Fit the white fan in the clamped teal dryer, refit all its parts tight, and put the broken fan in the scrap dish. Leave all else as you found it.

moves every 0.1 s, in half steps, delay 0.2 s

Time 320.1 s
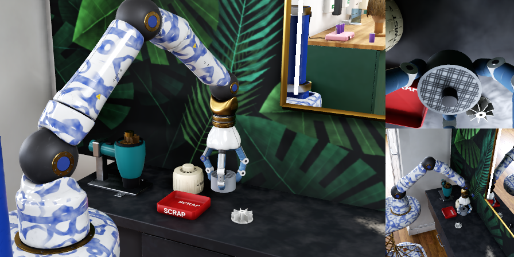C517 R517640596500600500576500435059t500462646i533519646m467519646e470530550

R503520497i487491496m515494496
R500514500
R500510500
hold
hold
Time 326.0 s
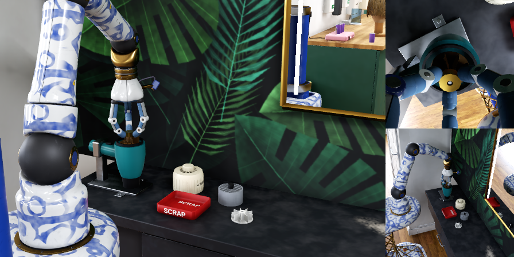C517 R452612615500600500514500401020t500482647i516509647m484509646e434514544

R499498498497422500500i482488489m518491490
R499498498499404498500
R499498498500396500500i483487490
R500498497500396500500
R500498497499396498500
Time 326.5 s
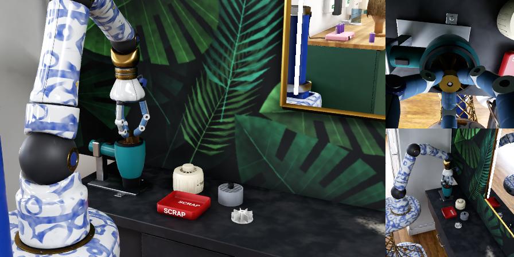C517 R452612615500600500570500429018t500483647i514510646m484508646e436514543

R499498498499396498500
R499498498497396500500
R502498499497394500500
R502498499500396500500i482486488
R500498500500396500500
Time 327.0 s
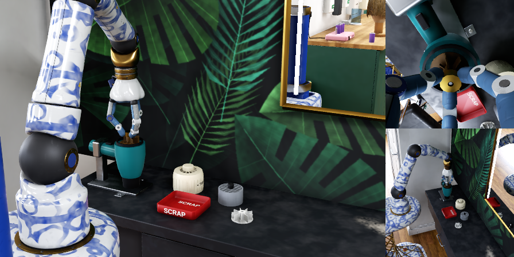C517 R452612615500600500599500517018t500484646i515510647m485509646e439514542

R500498500499396498500e520502496
R500498500499396498500
R500498500497396500500
R499500498497396500500
R499500498500398500500
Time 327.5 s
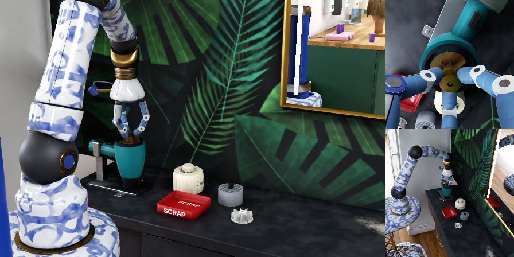C517 R452612615500600500542500591018t500484646i515510646m484509646e444514541

R499498498500398500500t500516493i483486489m519491489
R500498500499396498500
R500500500497396500500
R499500498497396500500
R499500498499396498500
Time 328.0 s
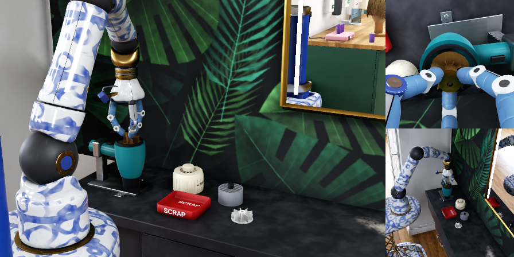C517 R452612615500600500450500586018t500483647i515509646m484508646e448515541

R499500498500396500500
R497500500500398500500e527508496
R497500500499396498500
R499500498499396498500
R499500498497396500500
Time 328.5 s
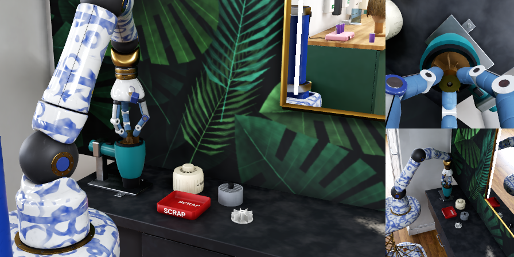C517 R452612615500600500400500508018t500483647i515509646m484508646e453516540

R499500498498398501500
R499500498498412501500
R497500497500430500500t500513494i488490493m515494493
R499500498500458500500t500504498i496497498m505498498
R499500498500480500500t500499500i500501500m499500500
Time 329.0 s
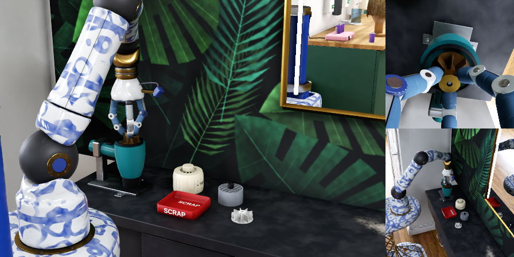C517 R452612615500600500427500432018t500483647i515509646m485508646e460519540

Rt500499500i501501500m499501500
Rt500499500i501501500m498501500
Rt500498500i502501500m498502500
Rt500496500i504502500m497502500
Rt500496499
Ri501501500m500501500
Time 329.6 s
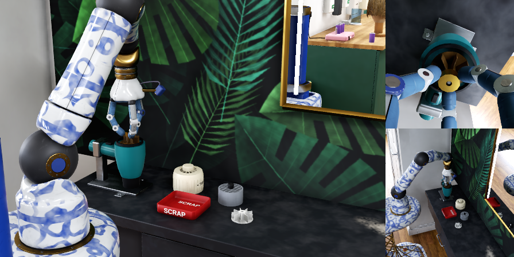C517 R452612615500600500442500418023t500480648i517510647m482509646e461519540

R500500500500504500500
R500500500500526500500i500499500m500501500
R500498500500554500500t500501500
R500498500500582500500i501500500
R500500500501602502500
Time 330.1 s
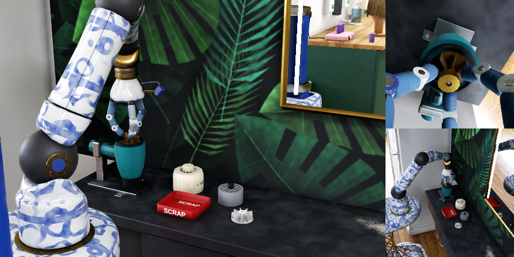C517 R452612615500600500436500423029t500476647i519512647m481511646e461519540

R500500500501610502500
R500498500500612500500
R500498500502612499500
R500498500503612500500
R500500500501612502500
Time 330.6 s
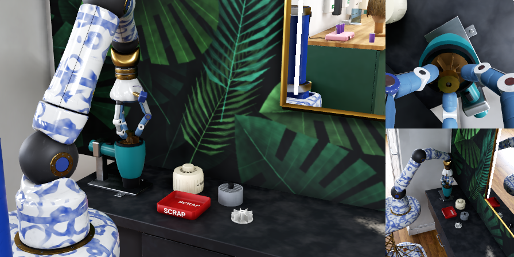C517 R452612615500600500400500504029t500477647i520511647m480511646e454517540

R500500500501612502500
R500500500500612500500
R500498500500612500500
R500498500501612502500
R500500500503610500500
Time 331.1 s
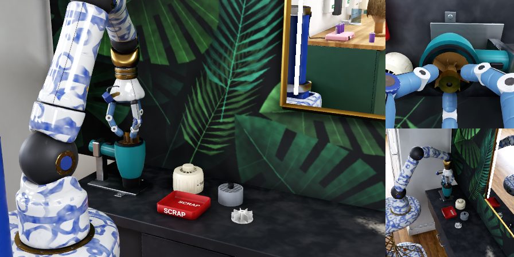C517 R452612615500600500453500588029t500477647i520512647m480511646e447515541

R500500500501610502500
R500500500501612502500
R500500500500612500500e491498502
R500498500500612500500
R503498500501612502500
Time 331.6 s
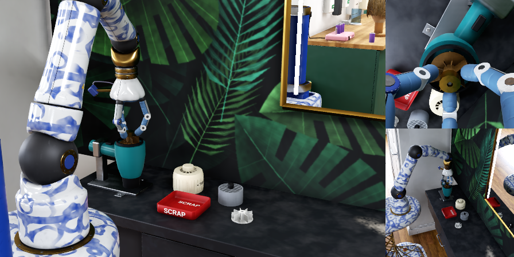C517 R452612615500600500552500585029t500477647i520512647m480511646e443514542

R500500500503612500500
R500500500502612499500
R500500500500610500500
R500500500501600502500
R500498500501586502500t500503500i497499500m502499500
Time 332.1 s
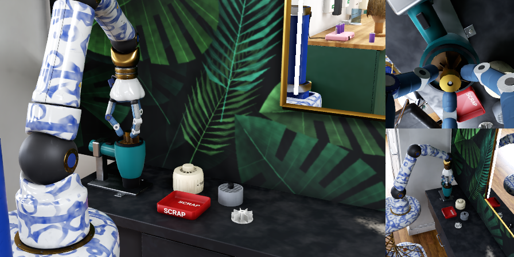C517 R452612615500600500600500498029t500477647i520512647m480511646e439514543

R500498500500558500500t500506500i496497500m504498500
R500500500500532500500i496497500
Rt500506500i495497500m504498500
Rt500501500i498499500m501499501
R500500500500500500500t500505498i494497497m504497498
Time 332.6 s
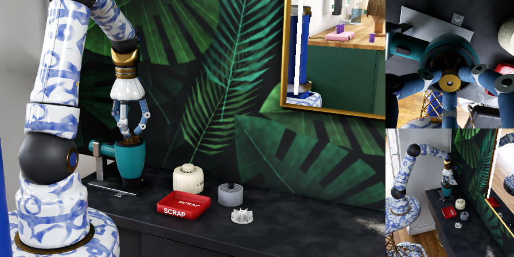C517 R452612615500600500578500437022t500481647i517510647m483510646e437514543

Rt500509495i489494494m509494495
R500500500500496500500
R502500499500472500500t500508496i490495495
R502498499499446498500
R499498498499422498500i491494495m509496495
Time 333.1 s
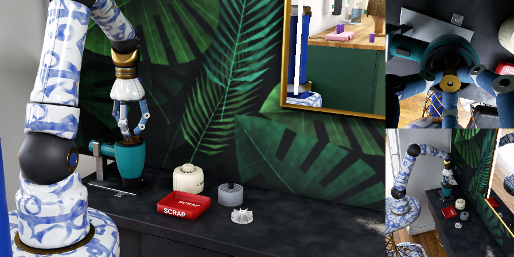C517 R452612615500600500579500439019t500483646i516509646m484509646e437514543

R499500498500404500500t500509496i490493495m510496495
R500498497500396500500t500510496i489492494m512495494
R500498497499396498500t500511495i487491493m513494493
R502498499499396498500
R502498499500396500500m512493494
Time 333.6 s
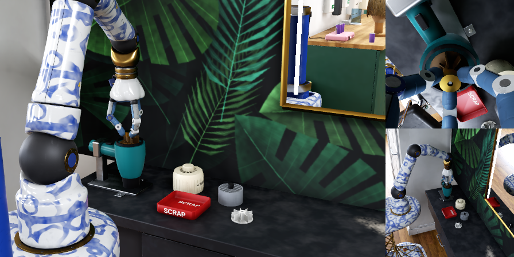C517 R452612615500600500599500515019t500483646i516509646m485509646e439514542

R502498499498396501500e522502495
R502498499497396500500
R502498499499396498500
R500498497499396498500
R502498499499394498500
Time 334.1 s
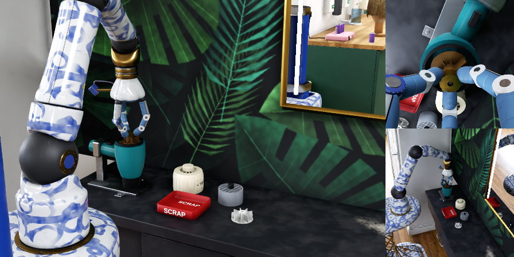C517 R452612615500600500552500585019t500483646i516509646m485509646e444514542

R502498499497396500500
R502498499497396500500
R502500499500396500500
R500498500500396500500
R500498500499396498500e524506498
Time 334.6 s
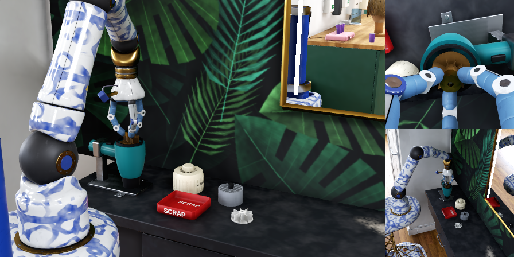C517 R452612615500600500450500587019t500483646i515510646m484509646e447515541

R500500500499396498500t500510496i488490493m514493493
R500500500499396498500
R500500500497396500500
R500500500497394500500
R500500500500396500500
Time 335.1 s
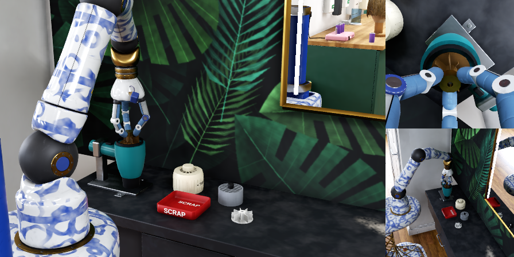C517 R452611615500600500400500509019t500483647i515509646m484509646e453516540

R500500500500398500500
R500500500499412498500
R500500500499430498500t500508496i491493495m510496495
R500500500500456500500t500503499i497498499m504498499
R500500500498480501500t500499500i500501500m499500500
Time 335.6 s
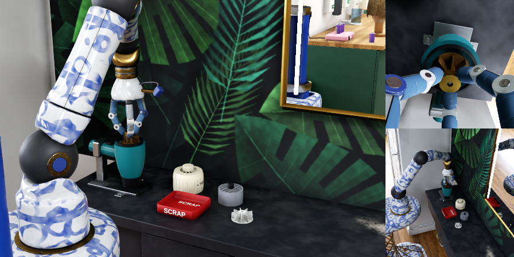C517 R452611615501600500431500428018t500483647i515509646m485509646e459519540

R500500500500494500500t500499500i501501500m499501500
Rt500498500i502501500m499501500
R500500500500500500500t500498500i502500500m498501500
Rt500496500i503501500m497502500
R500500500t500497500
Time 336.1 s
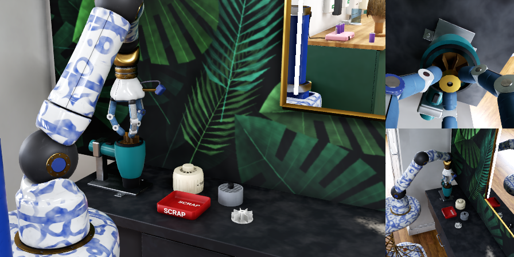C517 R452611615500600500442500418023t500481647i517510647m483510646e461519540

Rm499501500
R500500500500504500500
R500500500500528500500
R500498500501556502500
R499498498503582500500
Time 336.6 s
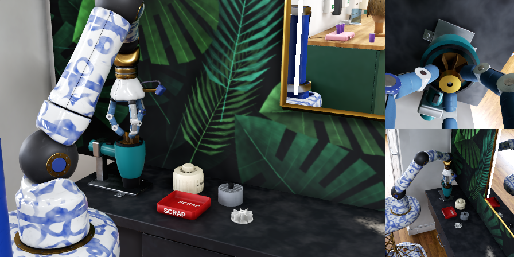C517 R452612615500600500439500421029t500477647i520511647m480511646e461519540

R500500497500600500500
R500498500500610500500
R501498502501612502500
R500498500503612500500
R500500500500612500500
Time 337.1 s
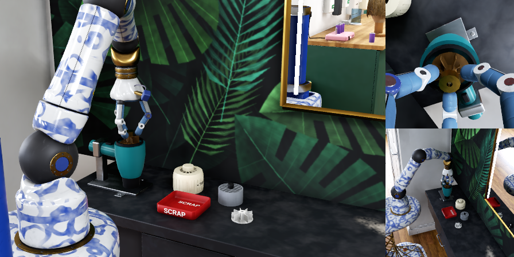C517 R452611615500600500400500494029t500477647i520511647m480511646e455517540

R500500500500610500500
R500500500501612502500
R500498500503612500500e487496500
R500498500502612499500
R502500499500612500500
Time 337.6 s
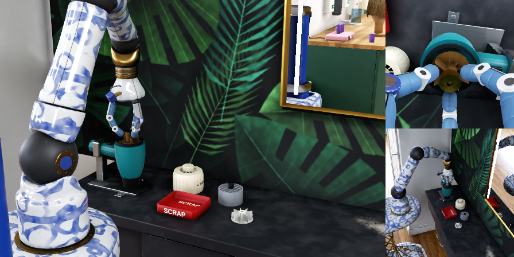C517 R452611615500600500444500583029t500477647i520511647m480511646e448515541

R499500498501612502500
R500500500501612502500
R500500500501612502500
R500500500503612500500
R500498500502612499500
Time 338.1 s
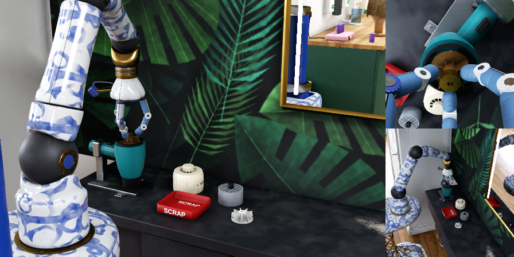C517 R452612615500600500543500590029t500477647i520511647m480511646e444514542

R500498500501610502500
R500500500501610502500
R499500498501612502500
R500498500500610500500
R500500500500602500500
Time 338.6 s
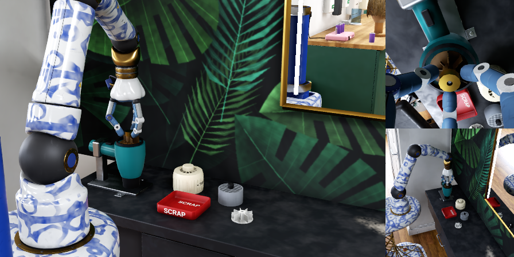C517 R452612615500600500600500509029t500477647i520511647m480511646e440514542

R500500500502586499500t500504499i497498500m502499500
R499500498502558499500t500506499i495497500m504498500
R500500500500530500500t500506500
R503500500500512500500t500505500i495497500m504498500
R502500499t500499500i500500499m504498500
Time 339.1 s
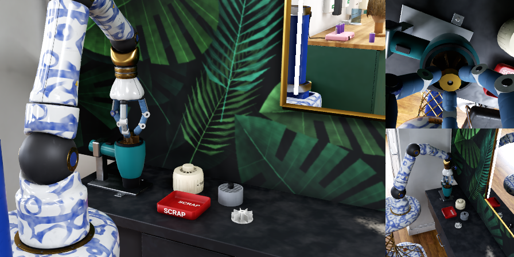C517 R452612615500600500579500439023t500481646i517510647m482510646e437514543

Rt500504498i496498498m503498498
R500500500t500508496i490495495m508495496
R500500500500496500500t500513494i485492492m512493493
R500500500500474500500t500511496i487493494m510494495
R500498500500446500500t500510496
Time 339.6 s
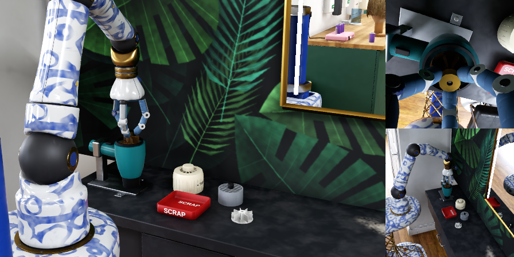C517 R452612615500600500577500436020t500482647i516509647m484509646e437514543

R502498499500420500500i488492494m511494495
R502498499500404500500t500511495i488491493m512494494
R502498499497396500500i487491493m513494493
R502500499499396498500e519502498
R500498500499396498500i487491493
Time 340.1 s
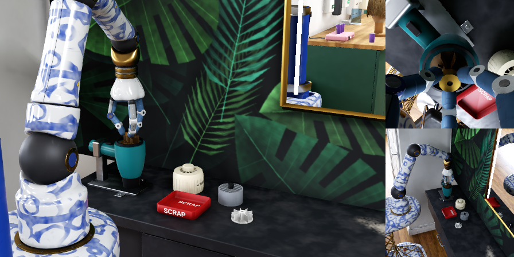C517 R452612615500600500600500496019t500483647i515509647m484508646e438514542

R502498499499396498500
R500500500497396500500
R500498500498396501500
R500498500500396500500
R500498500499396498500
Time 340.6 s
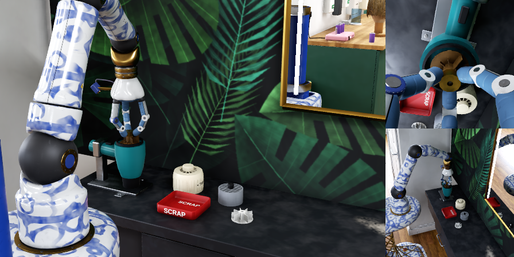C517 R452612615500600500568500574018t500483647i515509647m485509646e442514542

R500498500499396498500
R500500500499394498500
R500500500499396498500
R500498500497396500500e524506498
R500498500497396500500
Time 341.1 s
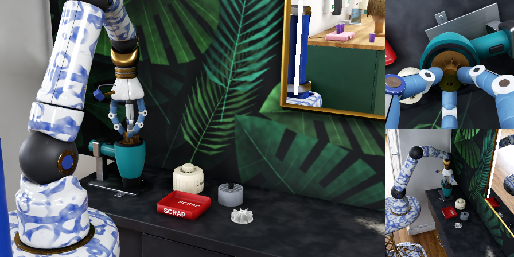C517 R452611615500600500468500595018t500483647i515509647m485508646e446515541

R500500500500396500500i488490493
R500500500500396500500
R500498500499396498500
R500498500499396498500
R500500500499396498500
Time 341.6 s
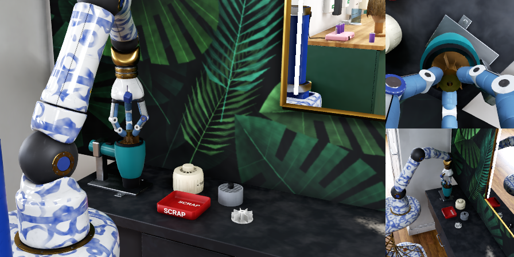C517 R452611615500600500404500528018t500483647i515509647m485509646e452516540

R500500500498396501500
R500500500498398501500e532512498
R499500498500412500500
R499500498499430498500t500509496i491492495m510496495
R497500500499456498500t500503499i497497499m503498499
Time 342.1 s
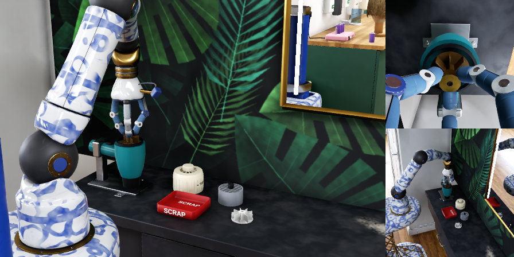C517 R452611615500600500422500438018t500483647i515509647m485509646e458518540

R500500500500480500500t500499500i500501500m499500500
R500500500501494502500i501501500m499501500
Rt500498500i502501500m498501500
R500500500500500500500t500498500m498502500
Rt500497500i503501500m497502500
